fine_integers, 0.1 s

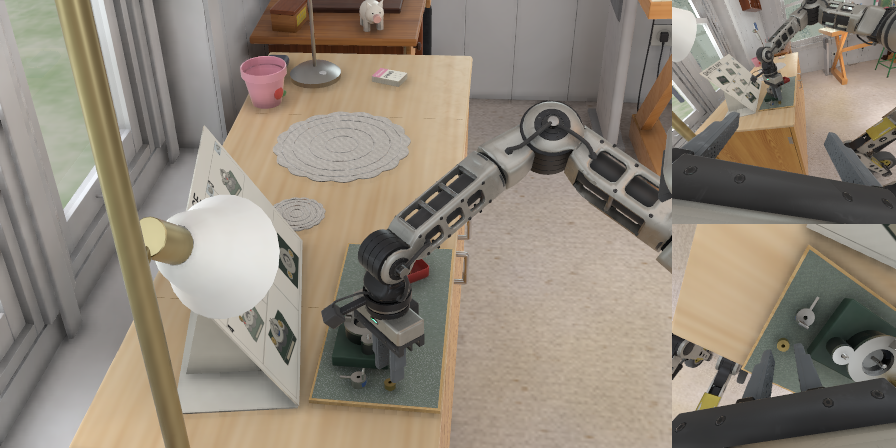R 499 -257 54, 0 0 -100, 59 -80 0, 27. L 425 202 253, 5 -96 -27, -90 7 -44, 110. Base. Camera 487 714 1015, 7 -81 -58, -100 -4 -5
49903,-25714,5398,-29823,-9821,50,2655,42505,20209,25274,11531,-17702,13893,11000,0,0,0

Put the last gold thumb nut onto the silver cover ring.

49900,-25554,5031,-28983,-12062,39,2655,42507,20204,25293,11532,-17701,13890,11000,-10,0,-1
